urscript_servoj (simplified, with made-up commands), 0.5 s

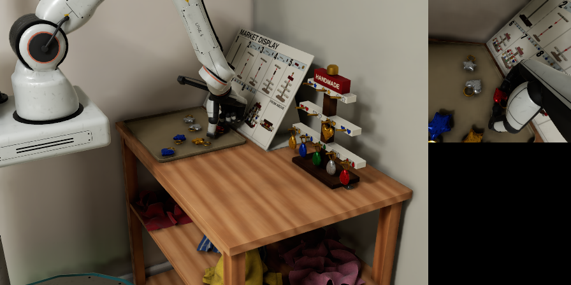R joints -1 47 111 -73 -35 57, 604 140 4, -7 12 -99, 74 67 2, 29, tips 23 32 155, 23 101 156, 9 62 105, -14 57 94, -31 55 85. Torso joints 567. Camera -146 -1335 726, 41 81 -42, 89 -45 -1
servoj([-0.0109, 0.8152, 1.9380, -1.2698, -0.6035, 1.0025])
rq_move(201)
set_thumb([0.023, 0.032, 0.155])
set_index([0.023, 0.101, 0.156])
set_middle([0.009, 0.062, 0.105])
set_ring([-0.014, 0.057, 0.094])
set_little([-0.031, 0.055, 0.085])
set_torso([0.567])

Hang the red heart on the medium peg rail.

servoj([-0.0104, 0.8155, 1.9374, -1.2710, -0.6037, 1.0035])
rq_move(215)
set_thumb([0.024, 0.038, 0.154])
set_index([0.024, 0.094, 0.156])
set_ring([-0.014, 0.057, 0.093])
set_little([-0.030, 0.056, 0.084])
